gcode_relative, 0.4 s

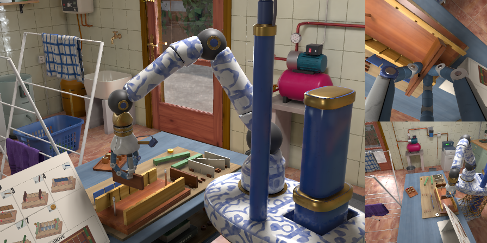R 316 352 159, 4 -6 -100, -28 96 -7, 6, tips 0 -15 146, 6 7 143, -6 7 143. Base. Camera -812 1000 785, 75 -58 -33, -62 -78 -2

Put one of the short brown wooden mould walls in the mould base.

G91 G1 X-5.4 Y28.5 Z-23.0 A0.1 B-0.2 C-2.4 S0.0
